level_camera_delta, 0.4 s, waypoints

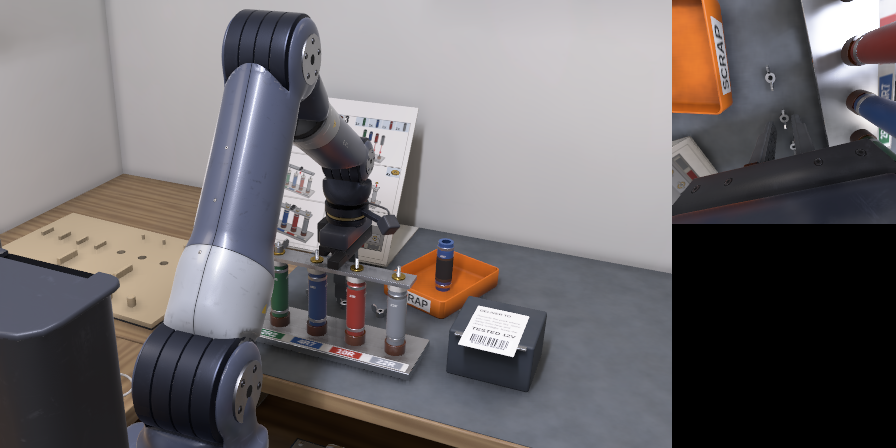R 23 611 1121, 0 100 0, -41 0 -91, 24. Camera 652, 0 41 91, 100 -1 0

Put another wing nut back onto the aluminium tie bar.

R499526500500516501500
